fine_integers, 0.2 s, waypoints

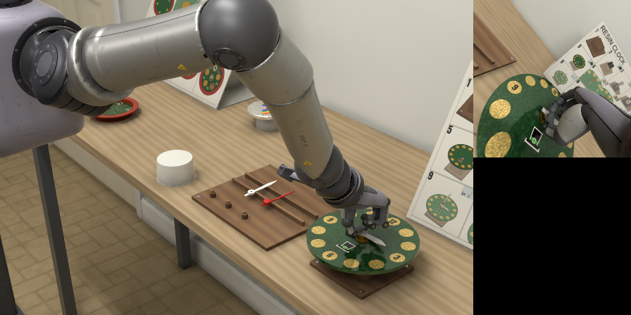R 426 -360 66, 5 0 -100, 100 -5 5, 0, tips 15 33 88, 16 47 89, 6 36 60, -8 34 53. Base. Camera -325 -1058 747, 52 72 -47, 80 -60 -4
42604,-36026,6609,22505,21392,610,0,1482,3259,8780,1607,4695,8918,551,3632,6024,-802,3360,5337,0,0,0

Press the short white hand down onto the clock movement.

42525,-36079,6832,22549,21433,547,462,1482,2659,9080,1500,5204,9195,551,3636,6204,-802,3360,5537,3,16,-1
